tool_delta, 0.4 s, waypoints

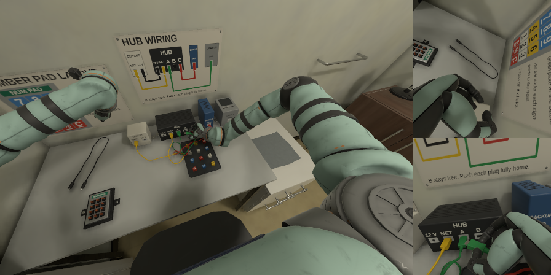R -77 532 442, -79 61 0, 2 2 100, 5, tips 15 25 92, 15 46 93, 5 37 53. L -355 344 410, -20 45 87, 48 -73 48, 8, tips 15 -24 91, 15 -54 91, 5 -36 62. Base. Head -19 48. Camera 617, 2 79 62, 100 -2 0

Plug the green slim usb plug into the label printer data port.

R459529445475500521495t500511494i503488492m500500501 L500500500500500500501t500500500i500500501m500500500
